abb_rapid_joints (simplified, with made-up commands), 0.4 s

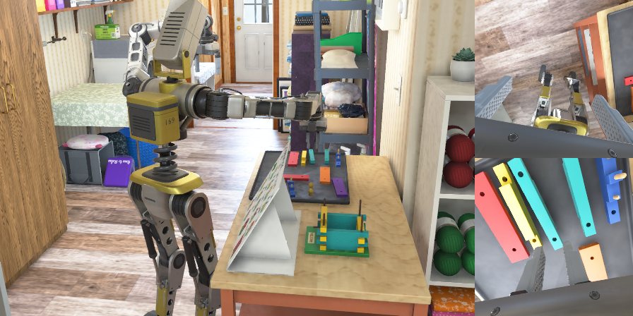R joints 80 42 -86 67 -96 85 3, 549 -306 93, 0 0 -100, 38 -93 0, 26. L joints 141 33 -110 96 -47 97 -122, 381 136 403, 0 0 -100, 0 -100 0, 110. Torso joints 471. Base. Camera -1280 -1396 797, 73 60 -34, 63 -78 -3
T_ROB_R: MoveAbsJ [80.4,42.4,-85.6,67.4,-95.9,85.3,2.7], v10, fine, tool0;
T_ROB_R: g_MoveTo 25.8;
T_ROB_L: MoveAbsJ [141.5,33.0,-109.8,96.0,-47.4,96.8,-121.9], v10, fine, tool0;
T_ROB_L: g_MoveTo 110.0;
Set_torso [471.0];
Set_base [0.0,0.0,0.0];

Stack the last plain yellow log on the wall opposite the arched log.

T_ROB_R: MoveAbsJ [80.4,42.7,-85.6,67.6,-96.0,85.2,2.7], v300, fine, tool0;
T_ROB_L: MoveAbsJ [141.5,32.7,-109.7,95.9,-47.3,96.8,-121.8], v150, fine, tool0;
Set_base [9.4,0.1,7.5];
